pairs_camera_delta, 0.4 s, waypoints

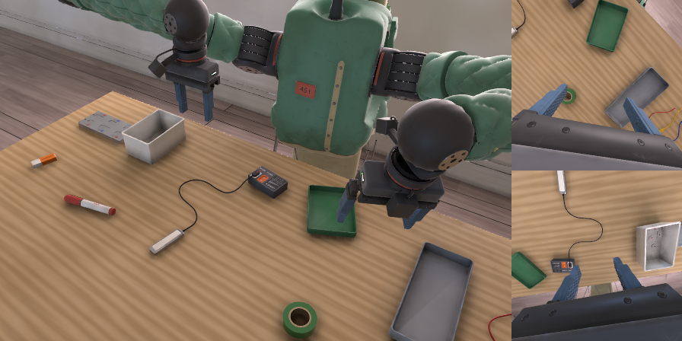R -136 -135 923, -1 77 64, -87 -33 37, 60. L 197 77 671, -11 58 81, 99 10 6, 103. Camera 1541, 1 -77 -64

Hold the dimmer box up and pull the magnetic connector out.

R: position x=+62 y=+15 z=+16 rotation rx=-0.2 ry=+5.4 rz=+4.1 grip=-21 | L: position x=-42 y=-37 z=+101 rotation rx=+14.4 ry=-15.3 rz=-7.9 grip=-5
